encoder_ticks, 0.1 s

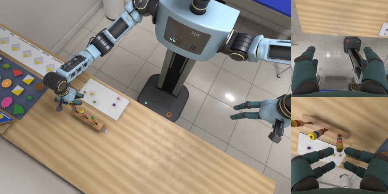R joints 49 27 -13 64 29 -110 68, 571 -370 170, 0 0 -100, 36 -93 0, 19, tips 19 -18 109, 19 18 110, -19 17 109, -19 -17 109. L joints 164 52 -137 89 128 -110 116, 404 341 518, 0 0 -100, 0 -100 0, 112, tips 19 66 131, 19 -66 131, -19 -66 131, -19 66 131. Torso joints 769. Base. Camera 716 68 1078, -36 -12 -93, -47 88 6
2607,2351,1898,2781,2381,791,2827,19,19,-18,109,19,18,110,-19,17,109,-19,-17,109,3919,2645,494,3060,3507,798,3363,112,19,66,131,19,-66,131,-19,-66,131,-19,66,131,769,0,0,2048

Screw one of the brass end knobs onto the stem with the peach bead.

2647,2386,1827,2730,2446,827,2442,19,19,-18,109,19,18,110,-19,17,109,-19,-17,109,3919,2645,494,3060,3507,798,3363,112,19,66,131,19,-66,131,-19,-66,131,-19,66,131,769,0,0,2048
